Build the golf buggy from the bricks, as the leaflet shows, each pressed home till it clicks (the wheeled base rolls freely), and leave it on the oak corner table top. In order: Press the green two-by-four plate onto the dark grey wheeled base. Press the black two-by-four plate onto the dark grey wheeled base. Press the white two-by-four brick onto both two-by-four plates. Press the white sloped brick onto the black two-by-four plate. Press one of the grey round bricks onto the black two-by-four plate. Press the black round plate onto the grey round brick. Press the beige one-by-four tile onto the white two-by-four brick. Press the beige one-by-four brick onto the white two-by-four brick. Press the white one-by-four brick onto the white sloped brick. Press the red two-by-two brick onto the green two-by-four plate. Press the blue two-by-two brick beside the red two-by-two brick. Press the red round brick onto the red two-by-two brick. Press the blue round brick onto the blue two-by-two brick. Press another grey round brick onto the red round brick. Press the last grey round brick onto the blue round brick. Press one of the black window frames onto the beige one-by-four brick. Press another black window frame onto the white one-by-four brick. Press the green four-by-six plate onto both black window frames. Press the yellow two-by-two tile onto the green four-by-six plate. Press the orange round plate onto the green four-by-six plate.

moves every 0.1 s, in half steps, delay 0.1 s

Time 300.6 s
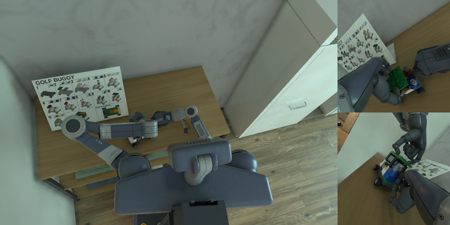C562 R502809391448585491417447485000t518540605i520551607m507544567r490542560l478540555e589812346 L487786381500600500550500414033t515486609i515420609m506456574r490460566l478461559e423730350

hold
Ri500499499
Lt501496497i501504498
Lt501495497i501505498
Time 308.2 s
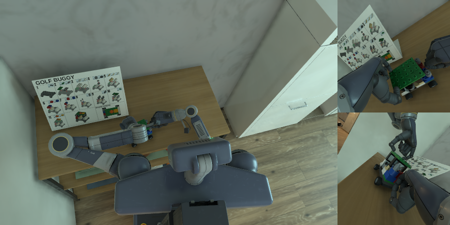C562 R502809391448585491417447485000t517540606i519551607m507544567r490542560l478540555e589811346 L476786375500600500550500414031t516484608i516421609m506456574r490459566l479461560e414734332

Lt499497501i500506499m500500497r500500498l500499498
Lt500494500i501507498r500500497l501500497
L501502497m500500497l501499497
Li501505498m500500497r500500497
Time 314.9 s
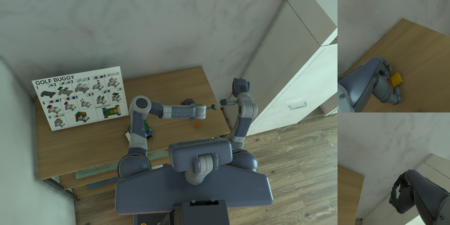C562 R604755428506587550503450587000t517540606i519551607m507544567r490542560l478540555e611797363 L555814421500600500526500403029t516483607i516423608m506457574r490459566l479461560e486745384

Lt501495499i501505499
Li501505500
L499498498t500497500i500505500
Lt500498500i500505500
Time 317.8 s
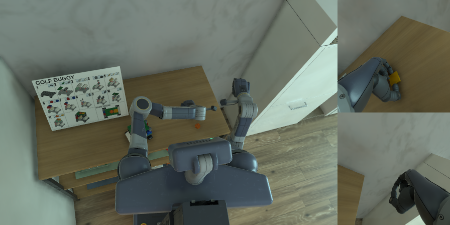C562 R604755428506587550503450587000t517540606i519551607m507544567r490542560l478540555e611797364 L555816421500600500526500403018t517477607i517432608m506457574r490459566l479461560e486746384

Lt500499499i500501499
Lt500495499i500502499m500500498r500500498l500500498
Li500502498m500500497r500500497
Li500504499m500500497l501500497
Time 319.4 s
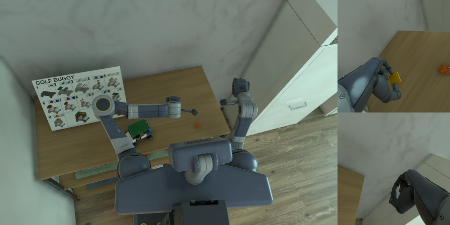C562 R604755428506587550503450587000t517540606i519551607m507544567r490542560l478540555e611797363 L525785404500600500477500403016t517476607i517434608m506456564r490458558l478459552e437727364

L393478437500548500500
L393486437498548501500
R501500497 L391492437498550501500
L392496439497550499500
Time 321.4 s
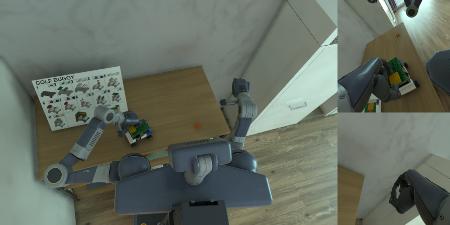C562 R604755428507587550503450587000t517540606i519551607m507544567r490542560l478540555e612797364 L476785376501599489415495448016t517476607i517434608m506456564r490458558l478459552e410749308

L502502499
L501504497500500500500
L501504497
L499504498
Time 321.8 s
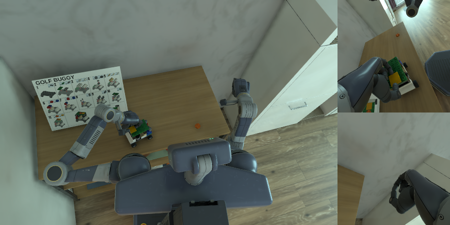C562 R604755428507587550503450587000t517540606i519551607m507544567r490542560l478540555e612797364 L476785376501599487415494448016t517476607i517434608m506456564r490458558l478459552e410750308

L499504498
Lt499497498i501504499
hold
hold
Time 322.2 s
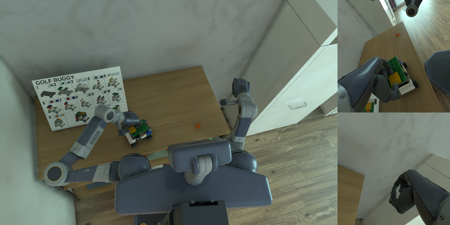C562 R604755428507587550503450587000t517540606i519551607m507544567r490542560l478540555e612797364 L476786376501599488415494448016t517476607i518433608m506456564r490458558l478459552e410750308

hold
hold
hold
L502500499t499499499i500502499
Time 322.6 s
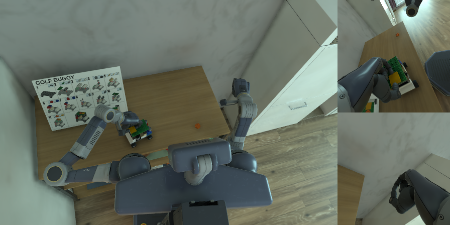C562 R604755428507587550503450587000t517540606i519551607m507544567r490542560l478540555e611797364 L476786376501599488415494448016t517475607i518433608m506456564r490458558l478459552e410750308

L502498499t500501500i500501500
Lt500502500i500499500
L499496498t500502500i500498500
hold
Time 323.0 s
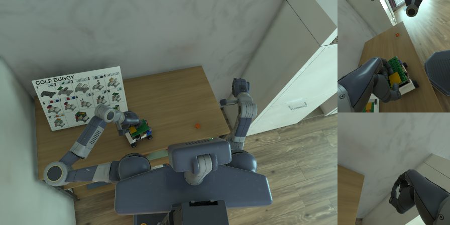C562 R604755428507587550503450587000t517540606i519551607m507544567r490542560l478540555e612797364 L476786376501599488415494448018t517477607i518432608m506456564r490458558l478459552e410750308

L501494497t500499500i500497500m500501503r500500502l500500502
L501490497t500499500i499498500m500500506r500501505
L501488497m500500506r500501504l501503503
Lm500500506r500500504l500501503
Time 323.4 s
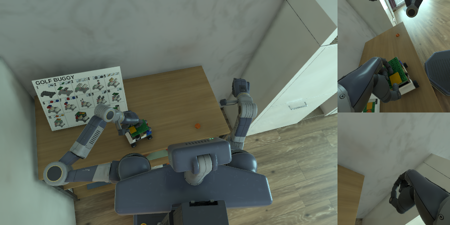C562 R604755428507587550503450587000t517540606i519551607m507544567r490542560l478540555e612797364 L476784376501599488415494448018t517476607i517430608m506456568r490459561l478459554e410749308

Lm500500504r500500502l500500503
Lm500500503r500500502l500500503
Lm500500502r500500502
hold
Lr500500501l501500501
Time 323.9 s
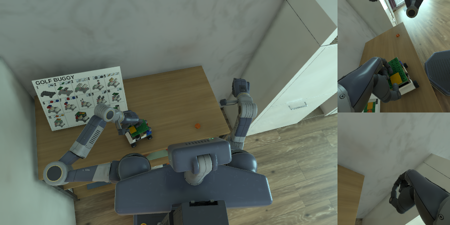C562 R604755428507587550503450587000t517540606i519551607m507544567r490542560l478540555e612797364 L476784376501599488415494448018t517476607i517430608m506456574r490459565l478460559e410749308

L504498499r500501501
hold
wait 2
L501500497503500501500t501495500i501505500
L501500497506502500500
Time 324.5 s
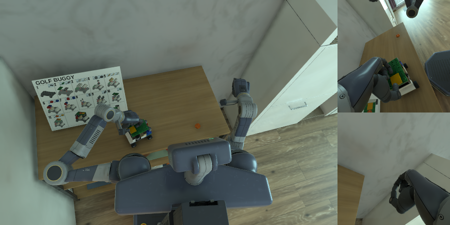C562 R604755428507587550503450587000t517540606i519551607m507544567r490542560l478540555e612797364 L476784376501599488415494448018t517476607i517430608m506456574r490460566l479460559e410749308

L500500496509502501500i500505500
L499500496509500501500i500505500
L499498498509500501500t500499500i501505500
L499498498509502501500t500498500
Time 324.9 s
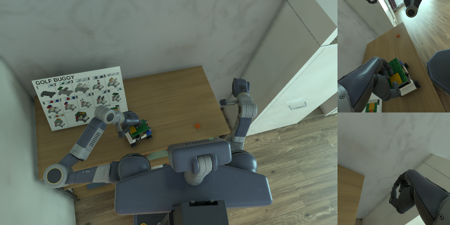C562 R604755428507587550503450587000t517540606i519551607m507544567r490542560l478540555e612797364 L476784375500600494414497448010t518471607i518436608m506456574r490460566l479460559e411751305

L499500498508502499500t499497500i500502500
L500500496506500500500t500496500
L500502496504500500500t500499499i500502499
L499506498t501497498i501505498m500500498r500500498l500500498
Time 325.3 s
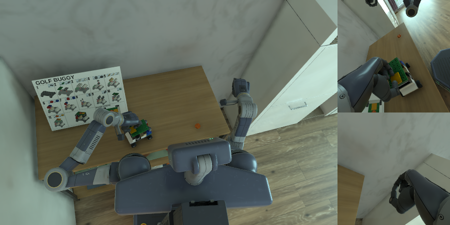C562 R604755428507587550503450587000t517540606i519551607m507544567r490542560l478540555e612797364 L476784375500600499414500449005t517468607i518439608m506456574r490460566l479460559e411753303

L500508500t500500499i500501499m499500500r500499500l500501500
L502508499t500499501i500498501m500500501r500500501
L501508497t499500500m500500501r500500501e501498497
L501512497t499500501i499497502
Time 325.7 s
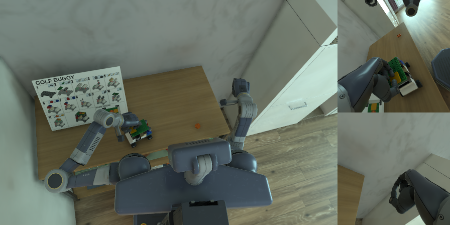C562 R604754428507587550503450587000t517540606i519551607m507544567r490542560l478540555e612797364 L476785376500600500414500449002t518466605i519442606m506456574r490460566l479461559e411754303

L499516498t499502502i499497502
L499516498
L499514496i499497503
Lt500503503i499496504
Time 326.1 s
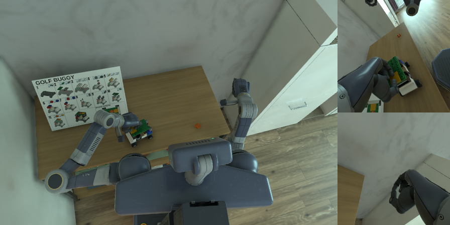C562 R604755427507586550503450587000t517540606i519551607m507544567r490542560l478540555e611797363 L476786376501600501414501449001t517465605i518441606m506456574r490460566l479461559e411754302

L497508497
L499504496t500504503
L499502498t500504503i499495504
L499500498t500504503
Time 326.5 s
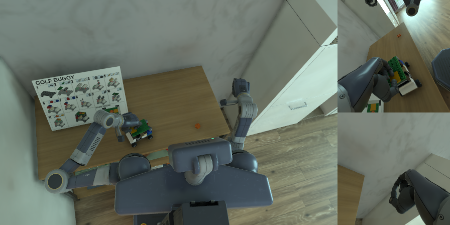C562 R604755428507587550503450587000t517540606i519551607m507544567r490542560l478540555e611797363 L476786376501600500414501449003t517466606i518440607m506456574r490460566l479461559e411754302

L499500498i499496503
L499500498
Lt500502501
hold
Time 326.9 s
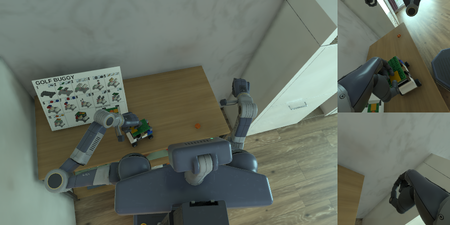C562 R604755428507587550503450587000t517540606i519551607m507544567r490542560l478540555e611797363 L476785375501600500414500449005t517468608i518438609m506456574r490460566l479461559e411754303

Lt500501500i499498501
Li499499501
Lt500500499
Lt500499499
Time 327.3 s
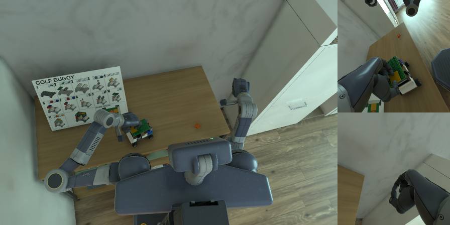C562 R604754428507587550503450587000t517540606i519551607m507544567r490542560l478540555e611797363 L476785375500600500414500449007t517469608i518438609m506456574r490460566l479461559e411754302

Lt500498499i499500500
hold
L499500498t500504500i499494500
L499494498
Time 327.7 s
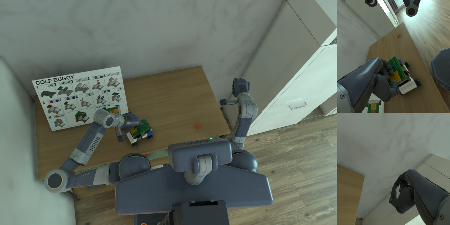C562 R604755428507587550503450587000t517540606i519551607m507544567r490542560l478540555e611797363 L476785375500600500414500449005t517467607i518438608m506456574r490460566l479461559e411754302

L499488498t500504500i499494500
L501486497i500499499
L501484497i500502499
L502480499
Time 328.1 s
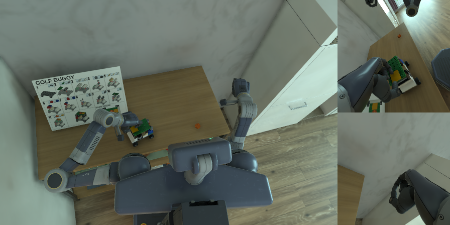C562 R604755428507587550503450587000t517540606i519551607m507544567r490542560l478540555e611797363 L476783375500600500414500449012t517472607i517432608m506456574r490460566l479461559e411752303

L512478502
L533482506i500501500e495474532
L561488513e496468555
L587494519500502500500e502462587
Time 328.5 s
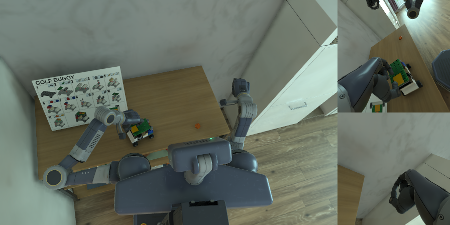C562 R604754428507586550503450587000t517540606i519551607m507544567r490542560l478540555e611797363 L479779376500600500414500449012t517472607i517434608m506456574r490460566l479461559e411749307

L606500525
L616504527
L621506528502502499500e541460630
L621510528e557458628
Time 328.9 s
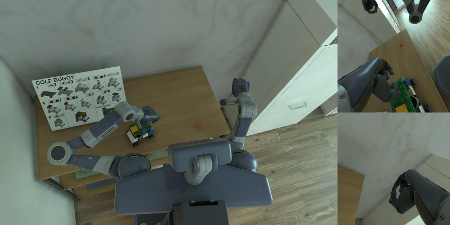C562 R604755428507587550503450587000t517540606i519551607m507544567r490542560l478540555e611797363 L504779383500600499413499450011t517472607i517434608m506456574r490460566l479461559e416738337

L619514528e573472624
L619518528e584480615
L616524527502502499500e592490603
L614530528e601500591
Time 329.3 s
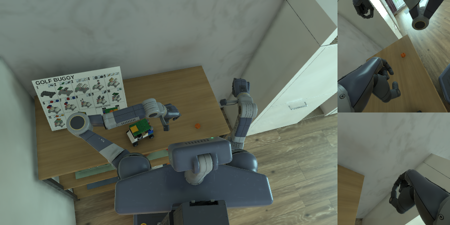C562 R604755428507587550503450587000t517540606i519551607m507544567r490542560l478540555e611797363 L531783389499600500413499451011t517472607i517434608m506456574r490460566l479461559e434733363

L614538526e600512579
L609548526e601520565
L598560524501500497500e595532551
L581572520e581546537
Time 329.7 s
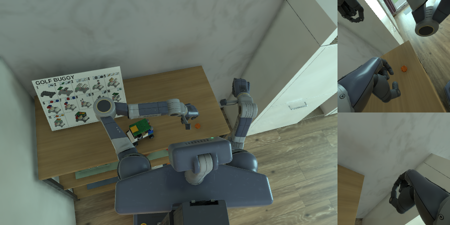C562 R604755428507587550503450587000t517540606i519551607m507544567r490542560l478540555e611797363 L556793396500600500412499452011t517472607i517434608m506456574r490460566l479461559e457736378

L557574514502502499500e559546524
L529566508e534540510
L508546503e510528503
L500520500
